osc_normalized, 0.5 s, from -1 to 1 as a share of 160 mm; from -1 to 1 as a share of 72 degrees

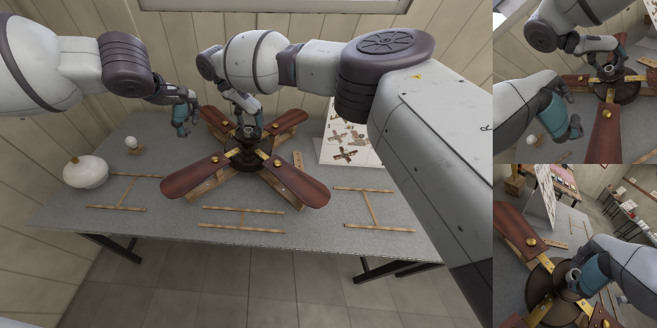R 776 99 195, 1 1 -100, -35 -94 -1, 26, tips 21 35 152, 33 81 154, 8 83 154. L 640 262 274, 0 0 -100, -100 3 0, 16, tips 24 -32 133, 26 -83 135, 9 -54 93. Base. Camera 218 13 620, 66 11 -75, 16 -99 0

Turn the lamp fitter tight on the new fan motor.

[0.000, 0.007, -0.004, 0.001, 0.008, -0.115, 0.80, -0.005, -0.032, 0.013, 0.000, 0.018, 0.005, 0.000, 0.000, 0.000, 0.000, 0.000, 0.000, 0.000, 0.000, 0.000, 0.73, 0.000, 0.000, 0.000, 0.000, 0.000, 0.000, 0.000, 0.000, 0.000, 0.000, 0.000, 0.000]
